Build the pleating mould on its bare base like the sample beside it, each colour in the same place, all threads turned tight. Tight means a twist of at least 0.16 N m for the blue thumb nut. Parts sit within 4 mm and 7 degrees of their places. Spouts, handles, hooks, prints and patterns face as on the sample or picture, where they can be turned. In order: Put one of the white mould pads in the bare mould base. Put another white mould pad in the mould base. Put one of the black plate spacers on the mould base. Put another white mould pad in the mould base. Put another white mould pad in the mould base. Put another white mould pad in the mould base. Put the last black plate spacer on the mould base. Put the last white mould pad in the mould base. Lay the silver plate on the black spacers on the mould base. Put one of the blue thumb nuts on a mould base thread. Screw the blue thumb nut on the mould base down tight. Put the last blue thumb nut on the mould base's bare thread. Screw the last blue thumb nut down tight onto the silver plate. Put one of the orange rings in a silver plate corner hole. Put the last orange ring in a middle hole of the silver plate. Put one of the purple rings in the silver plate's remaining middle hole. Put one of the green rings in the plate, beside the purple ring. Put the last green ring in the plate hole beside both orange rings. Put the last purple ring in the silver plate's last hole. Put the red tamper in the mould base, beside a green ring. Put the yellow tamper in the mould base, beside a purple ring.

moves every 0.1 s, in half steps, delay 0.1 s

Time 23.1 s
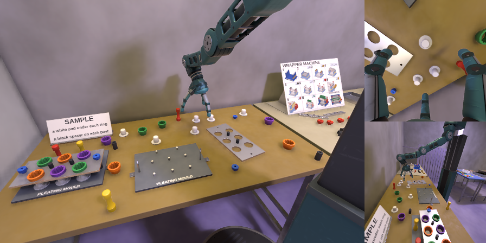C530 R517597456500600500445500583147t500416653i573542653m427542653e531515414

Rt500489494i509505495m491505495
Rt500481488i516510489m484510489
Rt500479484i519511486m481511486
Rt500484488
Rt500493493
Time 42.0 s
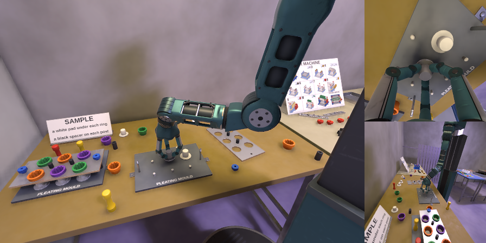C530 R482617390500600500528500404021t500482652i516509652m483510652e549552351

R500514500
R500514500
R500514500
R500510500
R500506500
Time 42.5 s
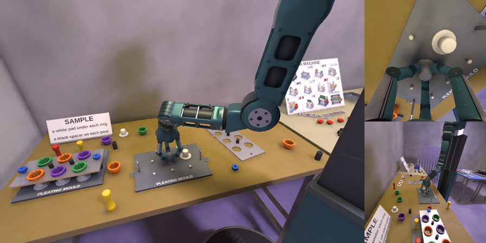C530 R482620390500600500528500404021t500482652i516509652m483510652e548552351

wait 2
R500504500t500510496i486493493m514491493
Rt500502499i497498499m504498499
R500502500t500499500i501500500m499500500
Rt500499500i501501500m499501500
Rt500498500i501501500m499501500
Rt500498500i502501500m498501500
Rt500493500i507504500m494503500
R500500500t500489500i510506500m491505500
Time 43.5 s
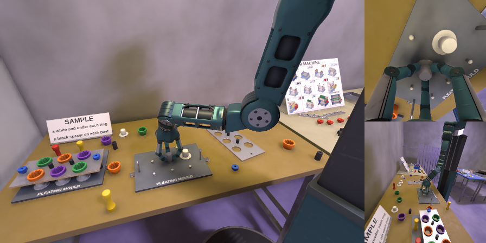C530 R482620390500600500528500404027t500478652i519511652m480512653e548552351

R500494500
R500480500
R500458500
R505448504
R513454510500504500500
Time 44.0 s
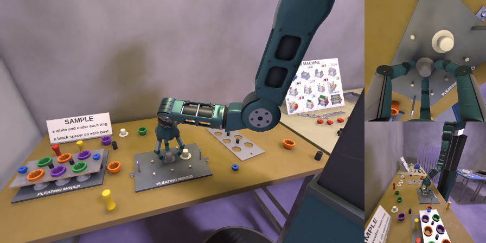C530 R481613390499600500528500404048t500468652i528516652m472516653e549552351

R531472521500510500500
R554488538500516500500
R579498555501524498500
R601502565501530498500
R618502570500536500500
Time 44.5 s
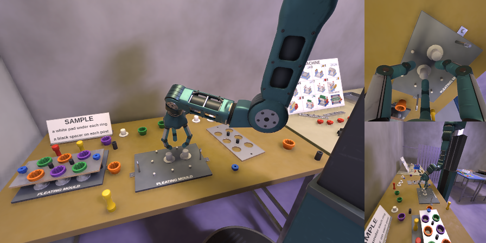C530 R494608399500600500515500401048t500468652i528516652m471516653e556552349

R625502567500538500500
R630502561501540498500
R633504553501540498500
R637504544501542498500
R639502535501542498500
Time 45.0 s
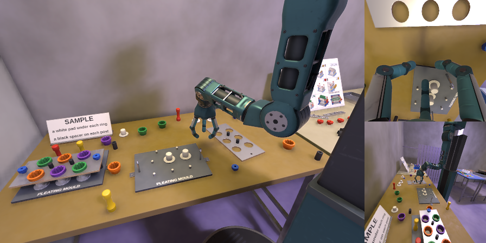C530 R527608414499600499481499402048t500468652i528516652m471516653e561552342

R642502528501542496500
R642502518500544497500
R644504506501544498500
R644504496501544498500
R644506486501544496500
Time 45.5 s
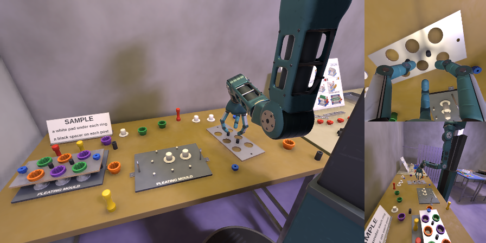C530 R563608419498600500446499416048t500468652i528516652m471516653e557552338

R642508475501544496500
R641510464500544497500
R637510456500542497500
R636510447500542497500
R632510439500540497500
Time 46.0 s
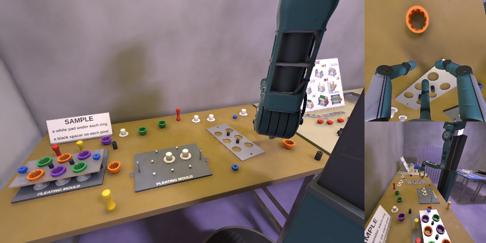C530 R599610411499600500418499443048t500468652i528516652m471516653e554552343

R629510433500538497500
R623508428500538497500
R610508428500534497500
R593508435498528499500
R568508451498520499500
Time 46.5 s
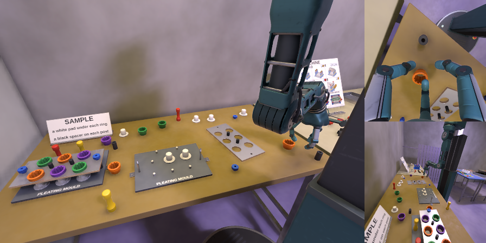C530 R629611393499600501404500472048t500468652i528516652m471516653e560552350

R544504468498514499500
R522504484
hold
hold
hold
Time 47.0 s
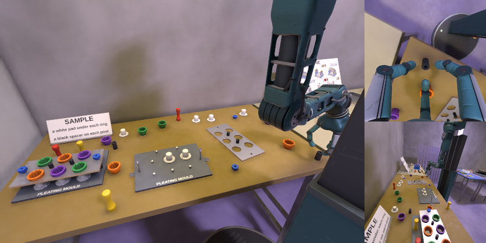C530 R637612387499600500402500480048t500468652i528516652m471516653e563552351

R500502500
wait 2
R498516499t500504500i496498500m505497500
R497530500
R497540500t500504500i496498500
R500536500t500504500i496498500m505497500
